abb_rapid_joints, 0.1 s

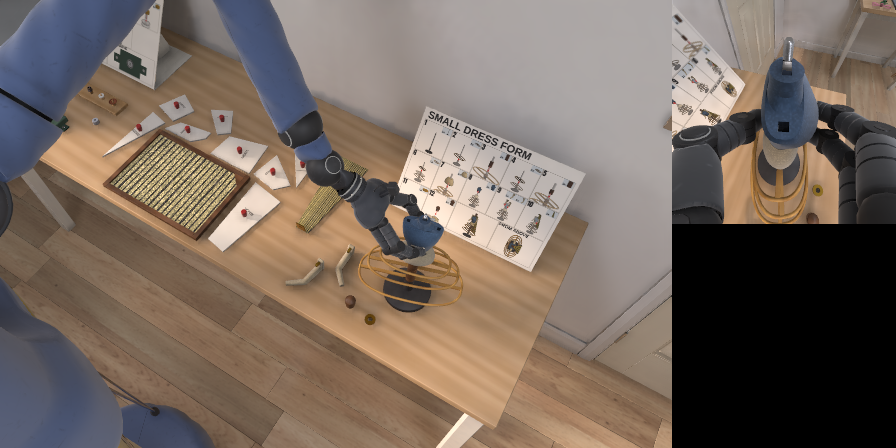R joints -32 115 -86 118 -23 -23 -14, -275 -882 1038, -71 -37 -60, -47 89 0, 43, tips 0 -31 176, 15 38 177, -15 30 178. Torso joints 856. Base. Camera -600 -327 2087, 38 -36 -85, -69 -73 0
MoveAbsJ [-31.5,115.4,-85.7,117.5,-23.4,-23.4,-14.3], vmax, fine, tool0;
g_MoveTo 42.7;
Set_thumb [0.0,-30.9,176.5];
Set_index [15.2,38.1,177.4];
Set_middle [-15.2,30.4,178.3];
Set_torso [856.1];
Set_base [0.0,0.0,0.0];

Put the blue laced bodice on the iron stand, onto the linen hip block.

MoveAbsJ [-31.5,115.5,-85.8,117.5,-23.1,-23.3,-14.5], vmax, fine, tool0;
g_MoveTo 40.2;
Set_thumb [0.0,-32.0,176.5];
Set_index [15.2,39.1,177.3];
Set_middle [-15.2,31.4,178.3];
